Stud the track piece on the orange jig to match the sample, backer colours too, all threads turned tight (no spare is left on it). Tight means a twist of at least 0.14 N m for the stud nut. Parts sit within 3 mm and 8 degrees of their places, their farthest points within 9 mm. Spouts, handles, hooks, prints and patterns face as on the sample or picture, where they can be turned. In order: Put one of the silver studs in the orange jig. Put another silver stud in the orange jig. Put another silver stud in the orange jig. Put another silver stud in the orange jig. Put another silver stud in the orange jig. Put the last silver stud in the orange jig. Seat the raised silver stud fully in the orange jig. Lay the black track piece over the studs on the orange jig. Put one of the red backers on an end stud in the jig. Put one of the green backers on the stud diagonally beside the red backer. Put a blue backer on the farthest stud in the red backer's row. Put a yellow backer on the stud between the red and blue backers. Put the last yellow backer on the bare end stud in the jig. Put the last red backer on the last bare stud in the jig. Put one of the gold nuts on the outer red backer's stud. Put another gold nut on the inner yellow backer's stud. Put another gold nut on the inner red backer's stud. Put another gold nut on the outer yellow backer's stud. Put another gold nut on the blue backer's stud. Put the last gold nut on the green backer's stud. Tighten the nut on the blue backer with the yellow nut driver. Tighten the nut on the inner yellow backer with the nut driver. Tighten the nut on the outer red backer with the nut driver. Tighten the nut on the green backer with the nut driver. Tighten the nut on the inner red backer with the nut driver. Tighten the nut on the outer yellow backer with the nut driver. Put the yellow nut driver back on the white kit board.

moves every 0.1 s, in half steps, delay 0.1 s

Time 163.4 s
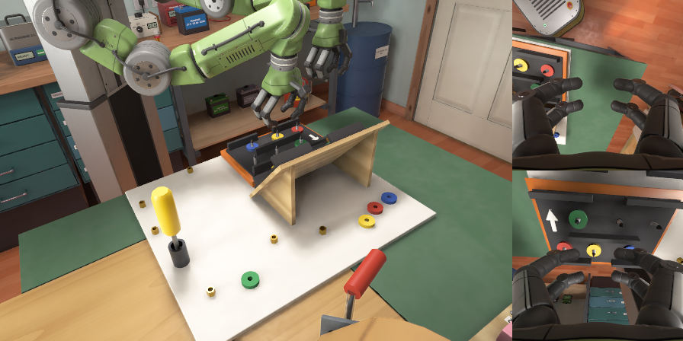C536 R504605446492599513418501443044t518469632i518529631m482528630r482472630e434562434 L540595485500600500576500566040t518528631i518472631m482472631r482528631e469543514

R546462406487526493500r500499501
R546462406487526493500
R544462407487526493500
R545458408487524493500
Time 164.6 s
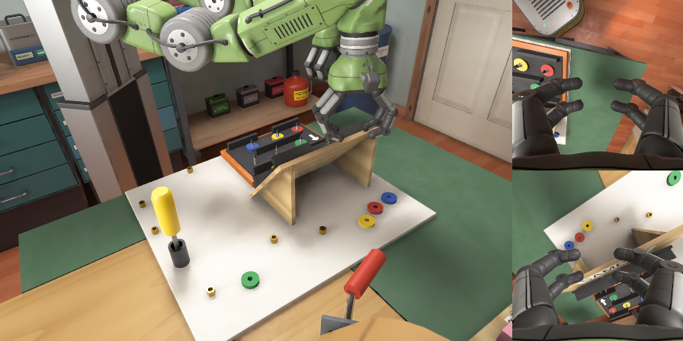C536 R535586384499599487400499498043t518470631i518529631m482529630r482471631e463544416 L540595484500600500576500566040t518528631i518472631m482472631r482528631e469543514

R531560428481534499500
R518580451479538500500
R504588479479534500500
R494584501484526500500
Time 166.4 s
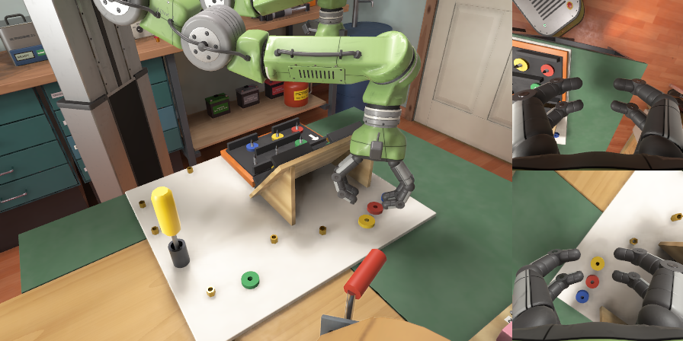C536 R540612371490595471406500533043t518470631i518529631m482529630r482471631e473543412 L540595484500600500576500566040t518528631i518472631m482472631r482528631e469543514

hold
R498502501e502506499 L498504501e503502498
R498516501e502520499 L498516501e503516498
R496534500e503532498 L497534502e503532498
R496546500e504534500 L498546501e503542498
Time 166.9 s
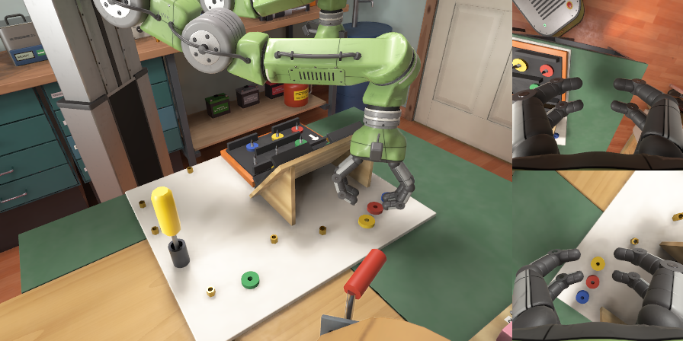C536 R540613371490595471406500533043t518470631i518529631m482529630r482471631e473545412 L540597484500600500576500566040t518528631i518472631m482472631r482528631e469545514

R498546501e504534500 L498546501e503542498
R498542501e504536500 L498542501e503542498
R497530502e503538501 L497532502e503538498
R497514502e500528500 L497516502e503524498
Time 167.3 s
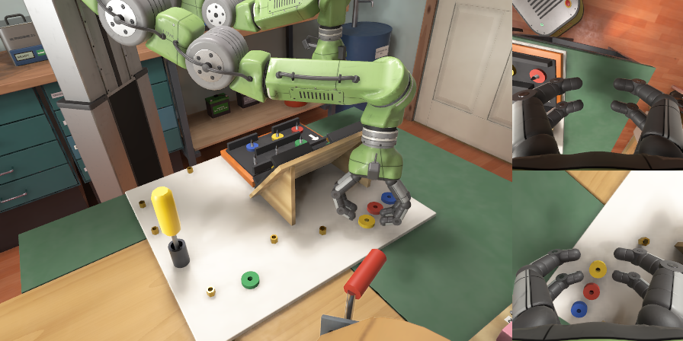C536 R540623371490595471406500533043t518470631i518529631m482529630r482471631e473553412 L540607484500600500576500566040t518528631i518472631m482472631r482528631e469554514

hold
hold
hold
hold
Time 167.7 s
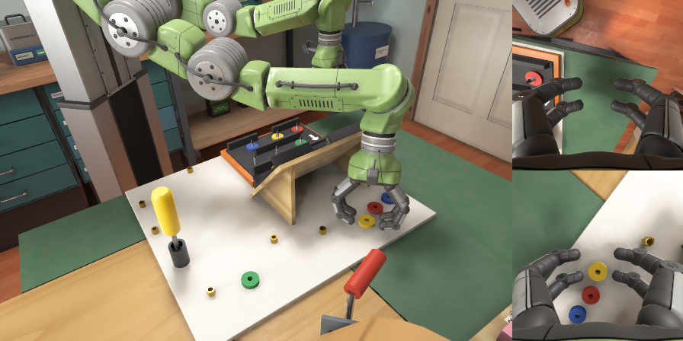C536 R540625371490595471406500533043t518470631i518529631m482529630r482471631e473557412 L540609485500600500575500566040t518528631i518472631m482472631r482528631e469557514

R498510501t500503500i500498500m500498501r500502500
R497522502t500509500i500492500m500493501r500508500
R497520502498498501500t500512500i500488500m500488500r500512500
R498510501t500510500i500488500m500488500r500512500
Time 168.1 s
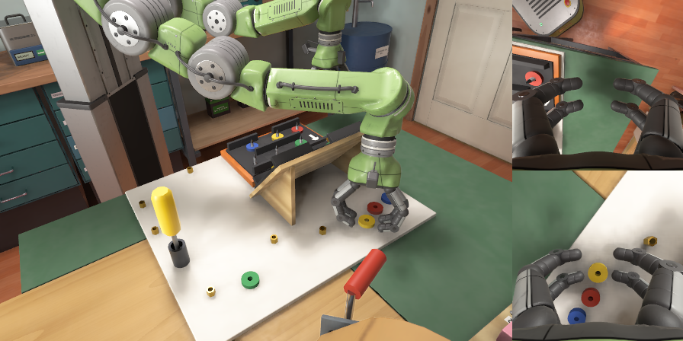C536 R540628371490595471406500533037t518474631i518527631m482527631r482473631e473557412 L540609485500600500575500566040t518528631i518472631m482472631r482528631e469557514

Rt500507500i500495500m500495500r500505500
R494506501t500504500i500495500m500500499r500499500
Rt500494499i500498499m500496498r500504498
R496506500t500494498i500495497m500493497r500508497
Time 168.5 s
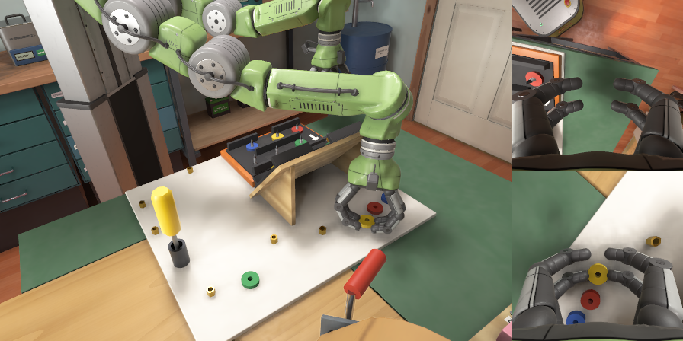C536 R541628371490595470405500532016t518485631i518517631m482521631r482479631e474557412 L540609485500600500576500566040t518528631i518472631m482472631r482528631e469557514

Rr500508497
Rt500499499
hold
R495502503m500493498r500507498
R495498503
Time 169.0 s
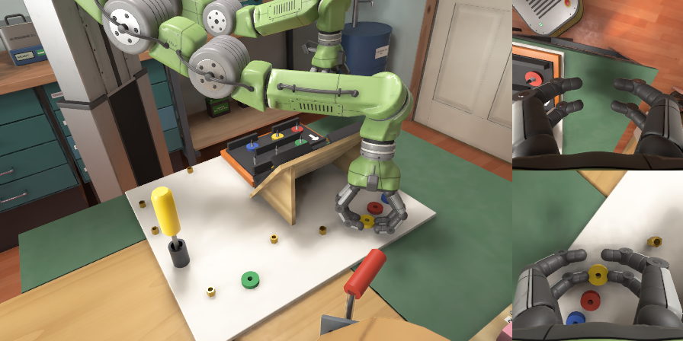C536 R541629371490595470405500532017t518479629i518512628m482521630r482480630e474556412 L540609485500600500576500566040t518528631i518472631m482472631r482528631e469557514

R497492502m500493498
R497486502500500500500
R497480502
R496484500
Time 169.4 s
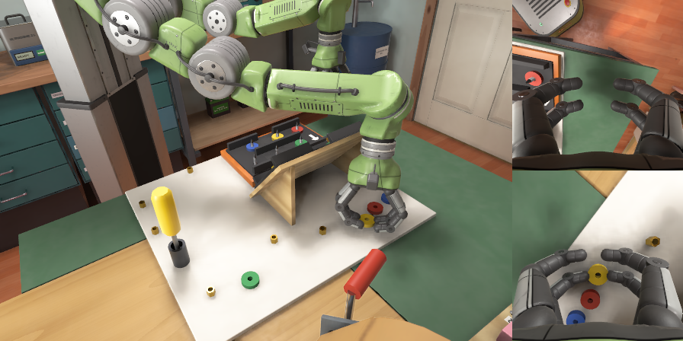C536 R541628371490595471405500532017t518479629i518512628m482521630r482480630e473557412 L540609485500600500576500566040t518528631i518472631m482472631r482528631e469557514

hold
hold
hold
hold
hold
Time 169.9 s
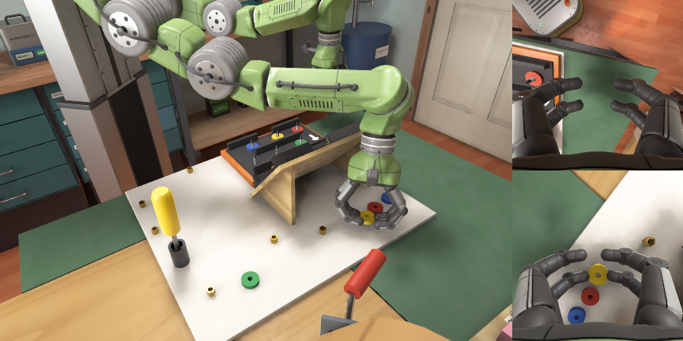C536 R540626371490595470405500532017t518479629i518512628m482521630r482480630e473557413 L540609485500600500576500566040t518528631i518472631m482472631r482528631e469557514

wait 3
R498482501
R497464499
R497438495500498500500
R492418490500494500500
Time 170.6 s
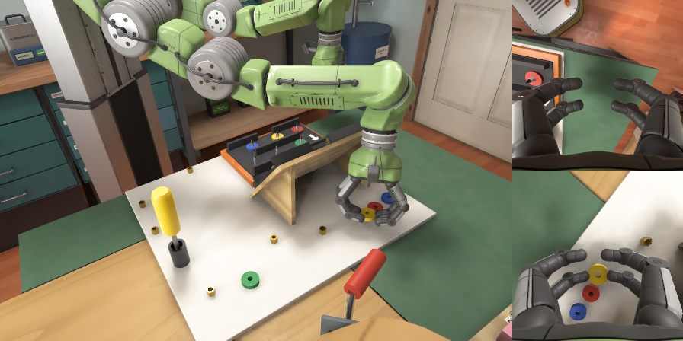C536 R541622371490595470405500532017t518479629i518512628m482521630r482480630e473557413 L540609485500600500576500566040t518528631i518472631m482472631r482528631e469557514

R486402492500492500500
R476398502501490502500
R468398516501490502500
R458404528501490502500 L498498501
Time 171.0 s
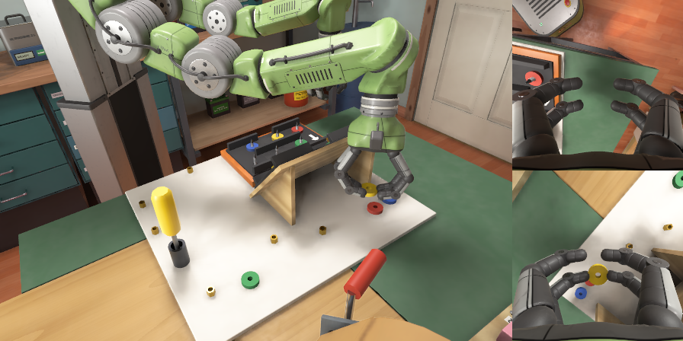C536 R538604370492595470404500527017t518479629i518512628m482521630r482480630e470556412 L540609485500600500576500566040t518528631i518472631m482472631r482528631e469557514

R447418545501490502500
R438436557499490503500
R431466569499492503500
R427490575501492502500
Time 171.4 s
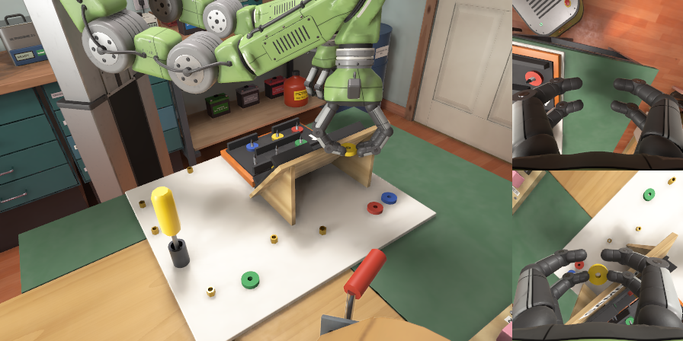C536 R528587378495595469402501519017t518479629i518512628m482521630r482480630e462555417 L540609485500600500576500566040t518528631i518472631m482472631r482528631e469557514

R425514579501490502500
R426530576500490504500
R426540573500490504500
R427544570501490502500
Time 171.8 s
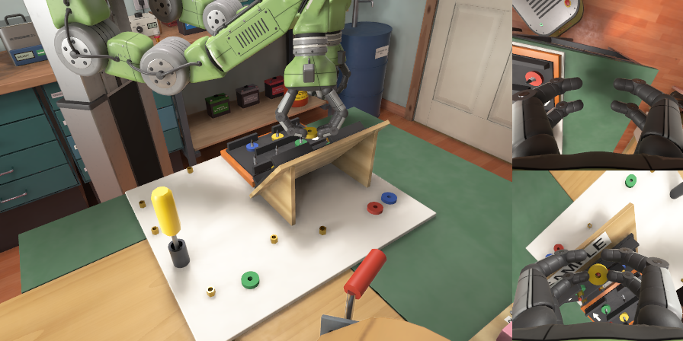C536 R513588394497595469401501512017t518479629i518512628m482521630r482480630e445559426 L540609485500600500576500566040t518528631i518472631m482472631r482528631e469557514

R429546570501490502500
R429550570501492502500
R431554569501492502500
R434556567501490502500
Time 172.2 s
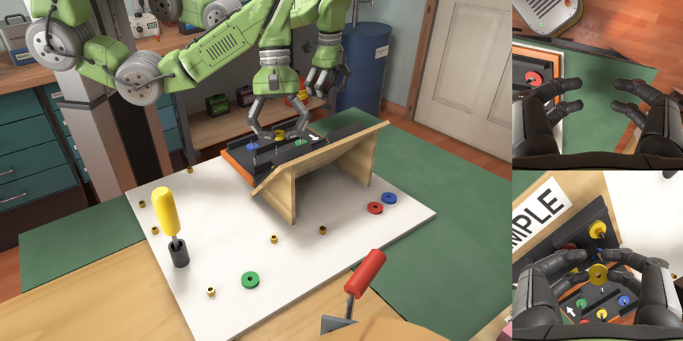C536 R499597408500595469400501505017t518479629i518512628m482521630r482480630e428567431 L540609485500600500576500566040t518528631i518472631m482472631r482528631e469557514

R444558556502492503500
R456556540501494502500
R474546524
R488534511
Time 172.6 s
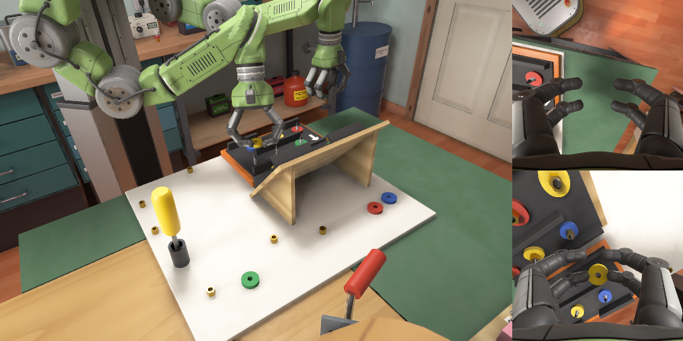C536 R488609420501595469400501499017t518479629i518512628m482521630r482480630e415575433 L540609485500600500576500566040t518528631i518472631m482472631r482528631e469557514

R497518502501500502500
R498506501
R498502501
hold
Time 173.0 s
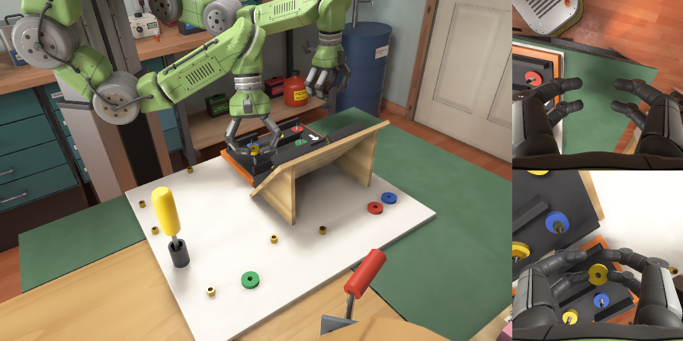C536 R486613421500595469400500499017t518479629i518512628m482521630r482480630e413577433 L540609485500600500576500566040t518528631i518472631m482472631r482528631e469557514

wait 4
R500500500
hold
hold
hold
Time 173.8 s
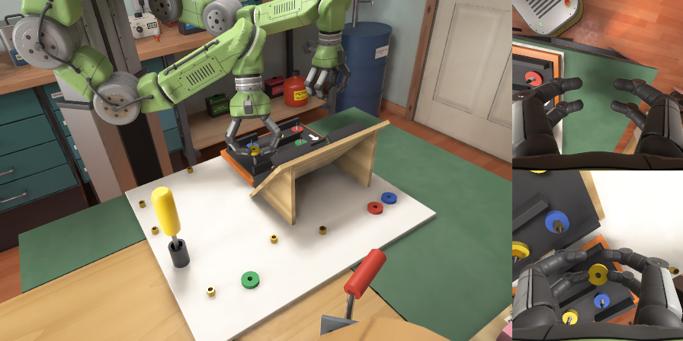C536 R487614421500595469400500499017t518479629i518512628m482521630r482480630e413577433 L540609485500600500576500566040t518528631i518472631m482472631r482528631e469557514

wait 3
R498506501
R498514501
R498518501
R500520500
R498520501
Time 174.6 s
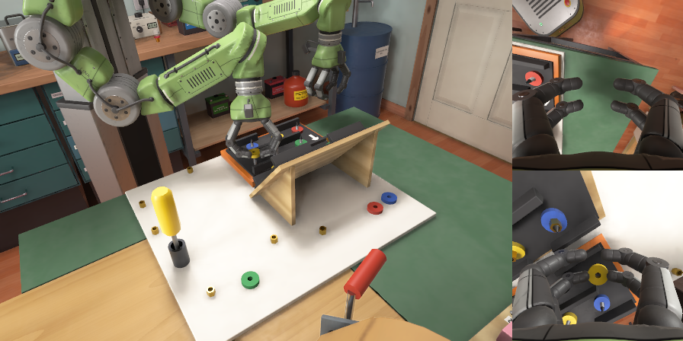C536 R487616421500595469400500499017t518479629i518512628m482521630r482480630e413579433 L540609485500600500576500566040t518528631i518472631m482472631r482528631e469557514

R497520499
R498518501
R498516501
hold
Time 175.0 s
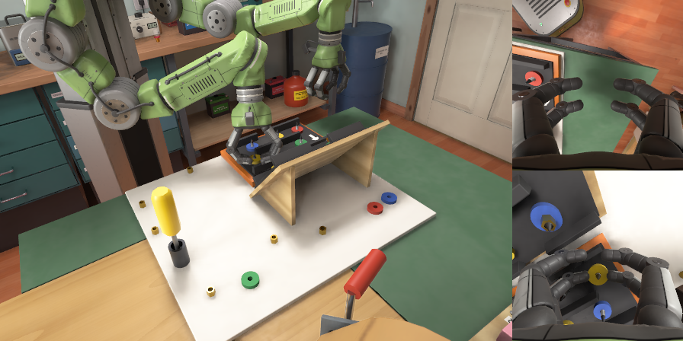C536 R487621421500595469400500499017t518479629i518512628m482521630r482480630e412580433 L540609485500600500576500566040t518528631i518472631m482472631r482528631e469557514

hold
hold
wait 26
R498498501t500498502i500503501m500495498r500504498
Rt500494502i500510502m500502499r500497499
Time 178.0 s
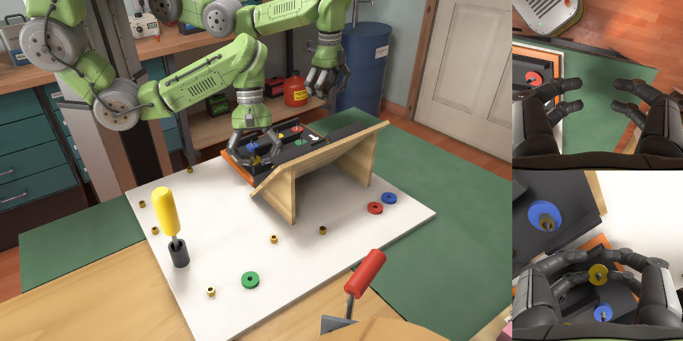C536 R487621421501595469400500499017t518480628i518512628m482521630r482480630e412581433 L540609485500600500576500566040t518528631i518472631m482472631r482528631e469557514

R497496499t500491503i500516502m500508500r500492500
R497484499t500491503i500514502m500509500r500491500
R500468500t500493502
R503450498t500498500
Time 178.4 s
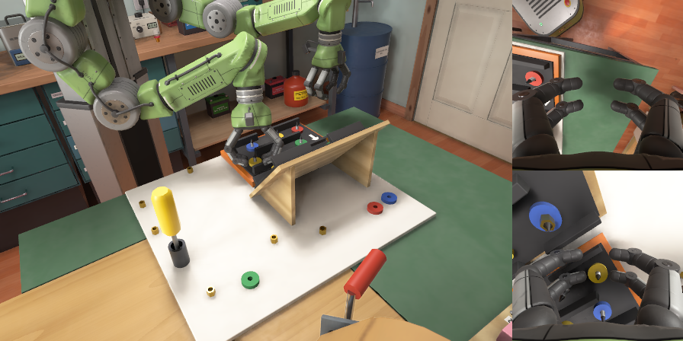C536 R487620421500595469400500499037t518472631i518525630m482526630r482474630e412580433 L540609485500600500576500566040t518528631i518472631m482472631r482528631e469557514

R512438489i500502500m500501500r500499500
R530434472
R551436456503498501500t500501500
R565440443504498500500
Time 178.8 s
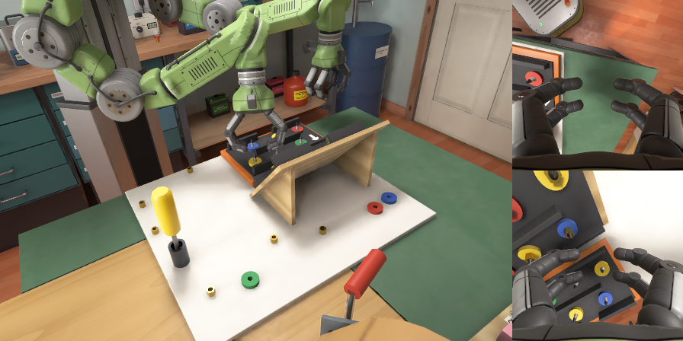C536 R490608418500595469400500499043t518470631i518529631m482530630r482470630e417574433 L540609485500600500576500566040t518528631i518472631m482472631r482528631e469557514

R570444440504498500500
R572446439504498500500
R572446439503498498500
R572450439503498498500
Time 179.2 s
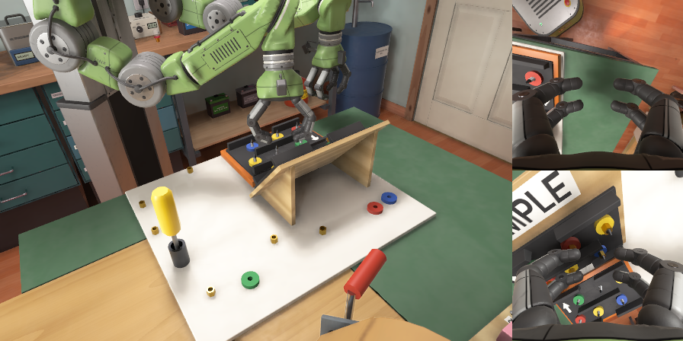C536 R505596406500596473400499497043t518471631i518529631m482530630r482470630e434566430 L540609485500600500576500566040t518528631i518472631m482472631r482528631e469557514

R573452438503498498500
R577460437505498497500
R579468436505498497500
R580488435506498499500
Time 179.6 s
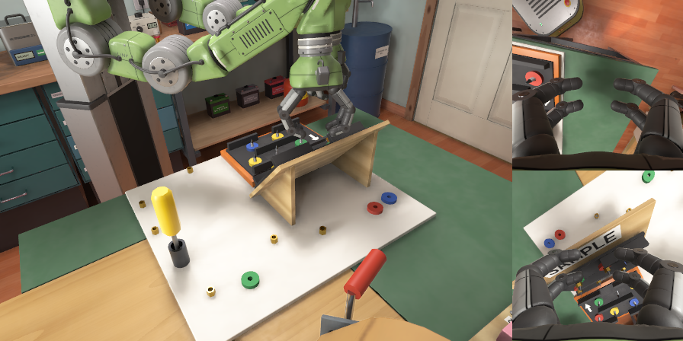C536 R520587393500597477400499496043t518471631i518529631m482530630r482470630e451557423 L540609485500600500576500566040t518528631i518472631m482472631r482528631e469557514

R580508437506498499500
R574538447
R567562460503500496500
R555582479504502495500
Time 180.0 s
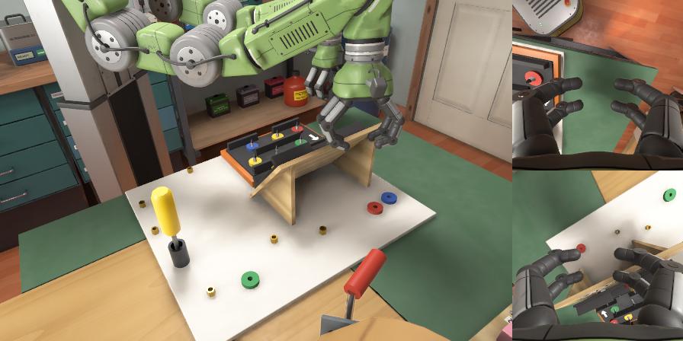C536 R537589380499598481400498495043t518471631i518529631m482530630r482470630e467551414 L540609485500600500576500566040t518528631i518472631m482472631r482528631e469557514

R543594494504502495500
R529602511503502496500
R522602522501504497500
R513594523
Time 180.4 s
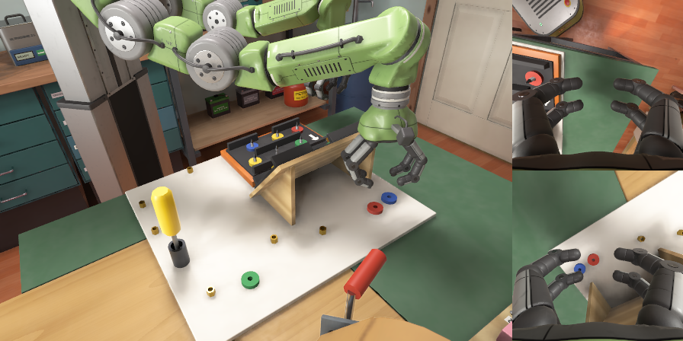C536 R547607377499599484400499496043t518471631i518529631m482530630r482470630e474552411 L540609485500600500576500566040t518528631i518472631m482472631r482528631e469557514

R505582518
R500562512
R498540508
R497520504
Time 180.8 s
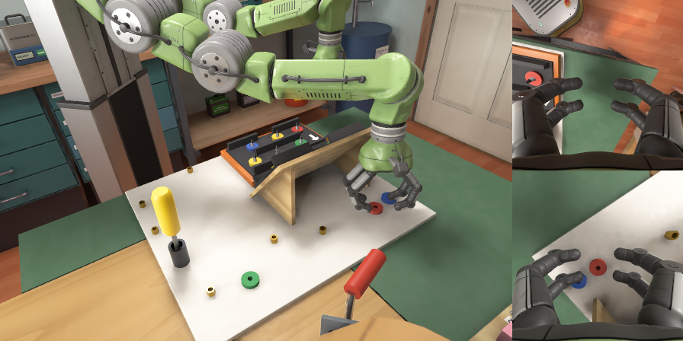C536 R549624380499599484400499498043t518471631i518529631m482530630r482470630e476554412 L540609485500600500576500566040t518528631i518472631m482472631r482528631e469557514

hold
hold
hold
hold
hold
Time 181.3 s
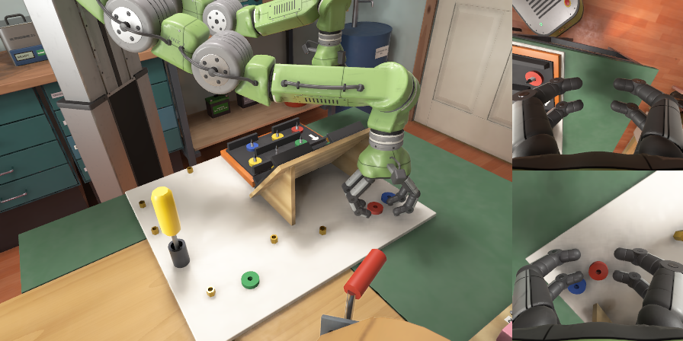C536 R549627380500599484400500498043t518471631i518529631m482530630r482470630e476554412 L540609485500600500576500566040t518528631i518472631m482472631r482528631e469557514

R495498503
hold
R497498502
hold
hold
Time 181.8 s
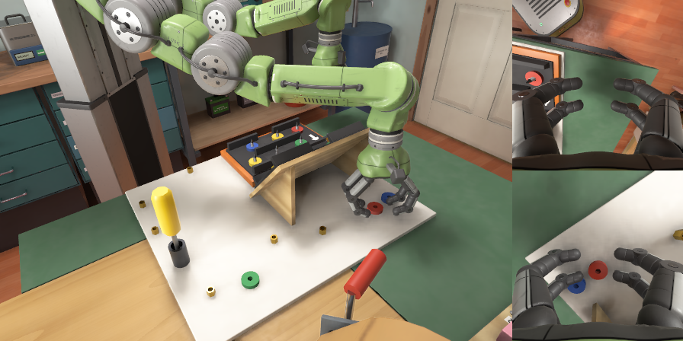C536 R549627380500599484400500498043t518471631i518529631m482530630r482470630e475555413 L540609485500600500576500566040t518528631i518472631m482472631r482528631e469557514

R496506500t500506500i500494500m500495500r500505500
R496514500t500512500i500489500m500489500r500511500
R496514500t500511500i500488500m500488500r500512500
R498508501t500508500i500489500m500488500r500511500
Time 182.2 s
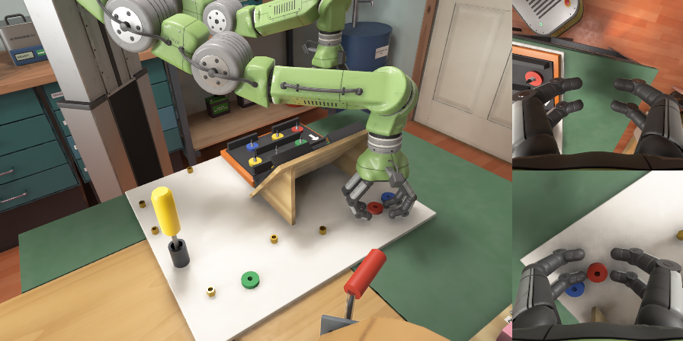C536 R549629380500599484400500498028t518479631i518523631m482523631r482477630e475555413 L540609485500600500576500566040t518528631i518472631m482472631r482528631e469557514

Rt500505500i500495500m500501500r500499500
Rt500494499i500500499m500498499r500502499e503486498 Le503502498
Rt500494498i500498498m500494497r500505497
Rt500496498i500496497m500492497r500508497
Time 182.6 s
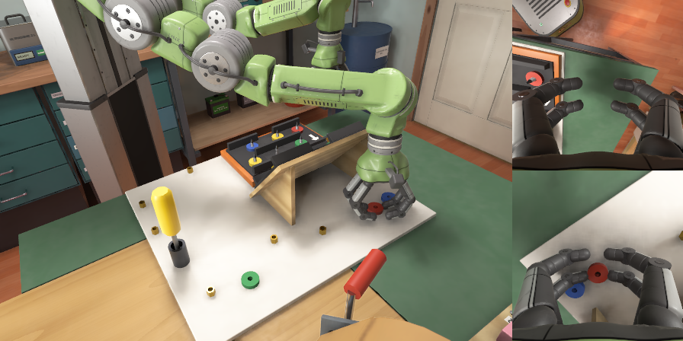C536 R549629380500599484400500498019t518481631i518516630m482522631r482478631e476554412 L540608485500600500576500566040t518528631i518472631m482472631r482528631e469557514

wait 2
Ri500499500
hold
R496498500
R496492500
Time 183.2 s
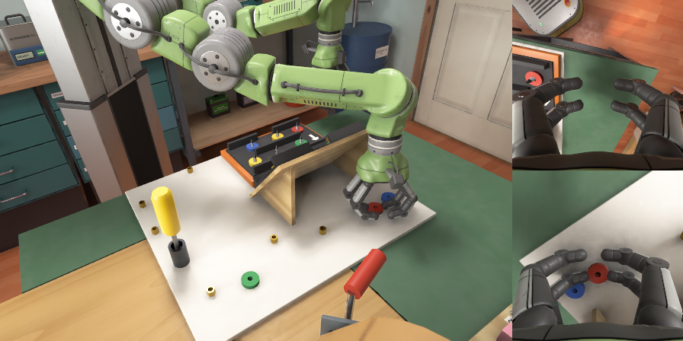C536 R549630380500599484400500498017t518479629i518512628m482521630r482479630e476553412 L540609485500600500576500566040t518528631i518472631m482472631r482528631e469557514

R496484500
R497478502
hold
R497492502
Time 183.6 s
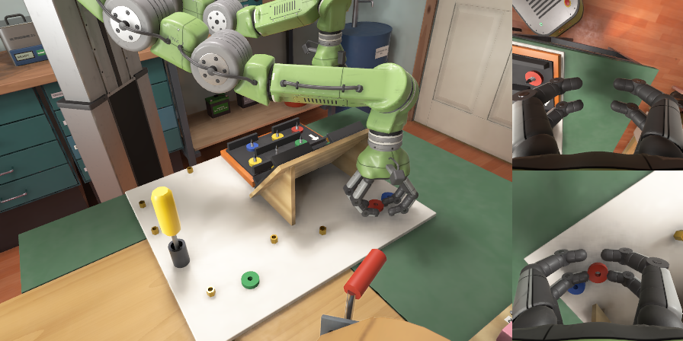C536 R549627380500599484400500498017t518479629i518512628m482521630r482479630e475554413 L540609485500600500576500566040t518528631i518472631m482472631r482528631e469557514

hold
hold
hold
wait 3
R497484502
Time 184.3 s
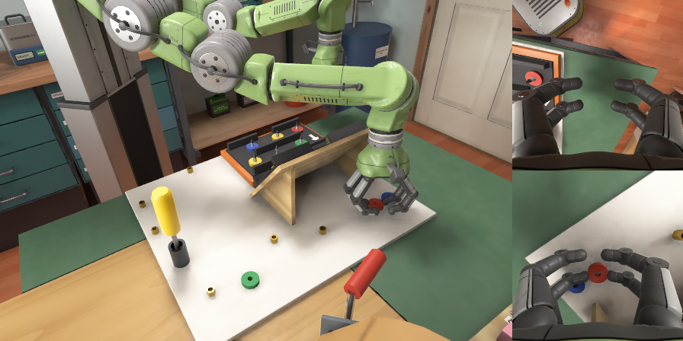C536 R549627380500599484400500498017t518479629i518512628m482521630r482479630e475554413 L540609485500600500576500566040t518528631i518472631m482472631r482528631e469557514

R497466499
R498440497
R494418494500498500500
R489404492500496500500
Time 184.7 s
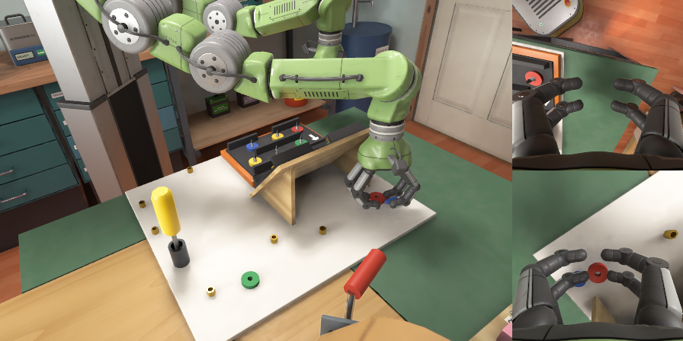C536 R549620380500599484400500498017t518479629i518512628m482521630r482479630e474554413 L540609485500600500576500566040t518528631i518472631m482472631r482528631e469557514

R484398493500494500500
R479396503501494502500
R470402517501494502500
R456414536501494502500
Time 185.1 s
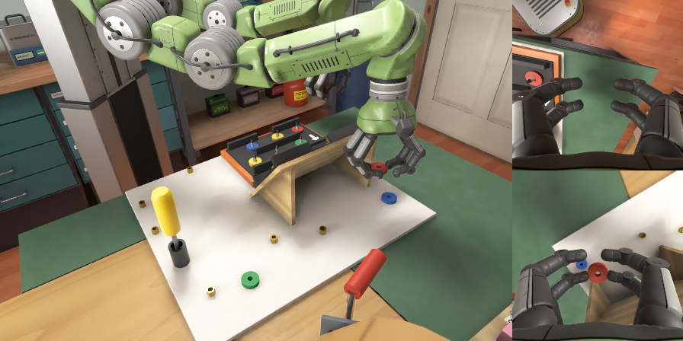C536 R546600379502599484400501494017t518479629i518512628m482521630r482479630e472551412 L540609485500600500576500566040t518528631i518472631m482472631r482528631e469557514

R444430552
R437460567499496503500
R433490576499494503500
R431516577
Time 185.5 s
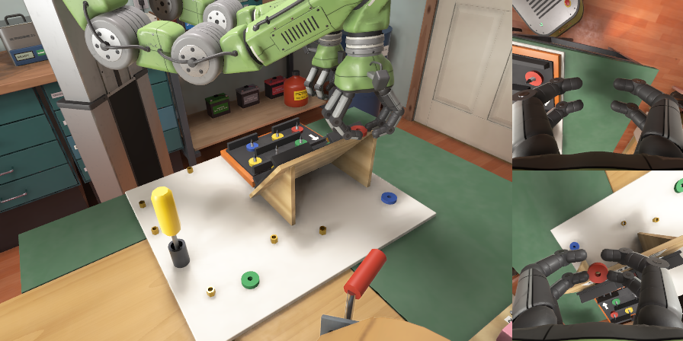C536 R536585389503599484400501490017t518479629i518512628m482521630r482479630e465551418 L540609485500600500576500566040t518528631i518472631m482472631r482528631e469557514

R433530576501496502500
R435544573501496502500
R437550572502496503500
R438554569500496504500
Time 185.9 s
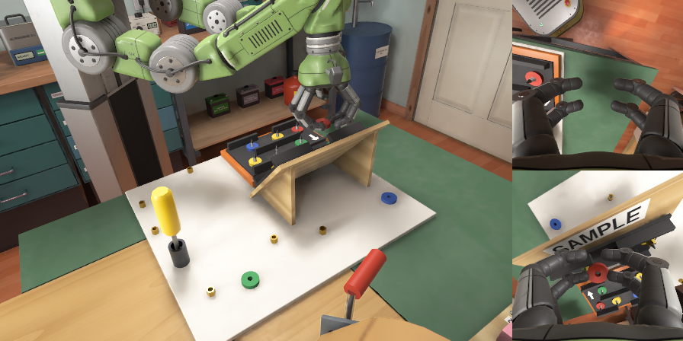C536 R523591405504599484401502487017t518479629i518512628m482521630r482479630e450559426 L540609485500600500576500566040t518528631i518472631m482472631r482528631e469557514

R438556569499496503500
R438556569501496502500
R440554568501496502500
R448552559501496502500
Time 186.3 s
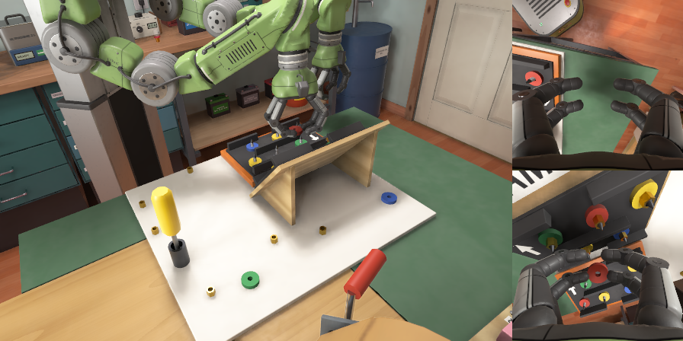C536 R510602419503599484401500484017t518479629i518512628m482521630r482479630e436568432 L540609485500600500576500566040t518528631i518472631m482472631r482528631e469557514

R459548546
R476540527503498501500
R488530511
R497516502
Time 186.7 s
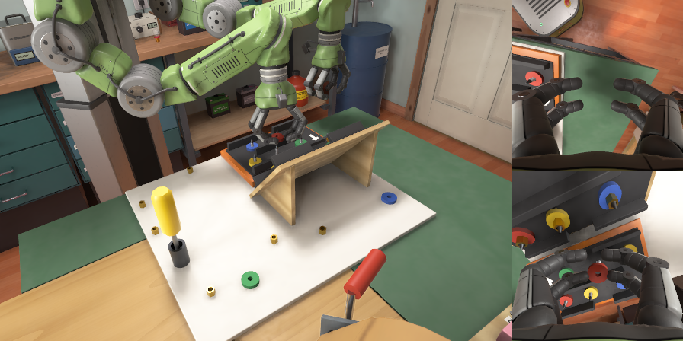C536 R501612429503599484402500482017t518479629i518512628m482521630r482479630e427575434 L540609485500600500576500566040t518528631i518472631m482472631r482528631e469557514

R498506501500500500500
hold
hold
hold
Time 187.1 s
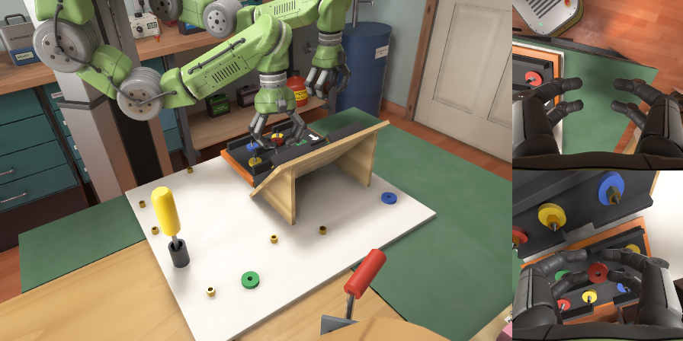C536 R501614430503599485402500481017t518479629i518512628m482521630r482479630e426576434 L540609485500600500576500566040t518528631i518472631m482472631r482528631e469557514

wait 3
R497508504
R496518505
R497524504
R498524501
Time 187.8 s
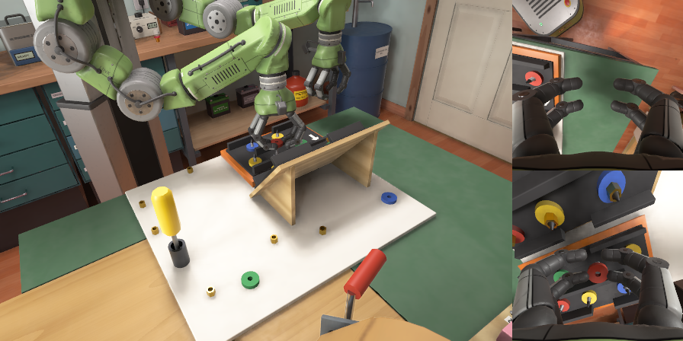C536 R501616430503599485402500482017t518479629i518512628m482521630r482479630e426577434 L540609485500600500576500566040t518528631i518472631m482472631r482528631e469557514

R498522501
R498520501
hold
hold
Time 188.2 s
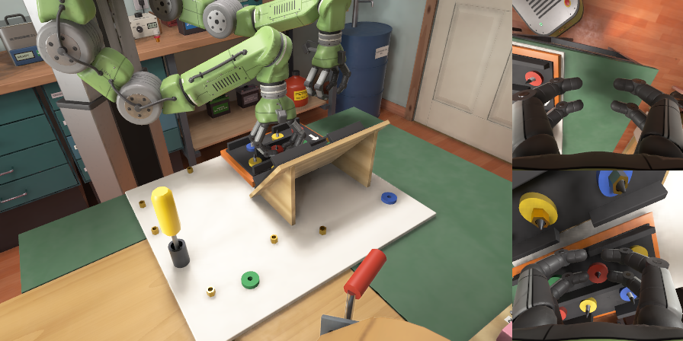C536 R501621430503599485402500481017t518479629i518512627m482521630r482479630e425579434 L540609485500600500576500566040t518528631i518472631m482472631r482528631e469557514

hold
hold
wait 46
R498500501 L501498511t500498500i500502500m500502500r500498500
R497498502t500499500i500503502m500495498r500505498 L506496524t500495500i500505500m500505500r500495500
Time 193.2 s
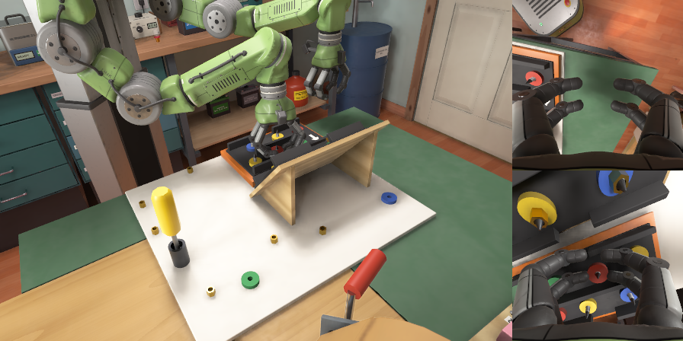C536 R501621430503599484402500481017t518479629i518512627m482521630r482479630e425579434 L540609485500600500576500566039t518528631i518472631m482472631r482528631e469557514

Rt500496501i500510503m500501499r500499499 L513492543t500498500i500502500m500502500r500498500
R497494499t500493501i500515503m500506500r500494500 L519490558t500498499i500503499m500503499r500497499
R497482499t500494501i500515503m500507500r500493500 L519490563t500500499i500502500m500502500r500498500
R497468499i500512502r500494501 L516492557t500501499m500502499r500498499
